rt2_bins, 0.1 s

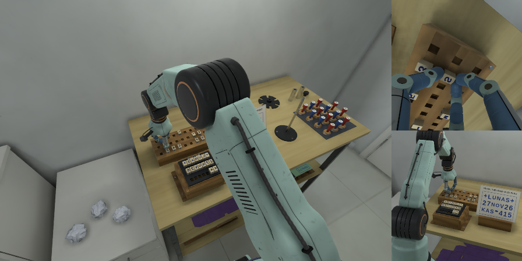R 592 92 74, 10 -1 -100, 100 1 10, 14, tips 0 -30 147, 6 3 147, -7 3 147. Base. Camera 46 177 705, 63 -28 -73, -41 -91 0

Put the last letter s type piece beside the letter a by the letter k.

0 128 128 129 128 128 128 255 128 130 127 126 127 127 130 127 127 128 128 128
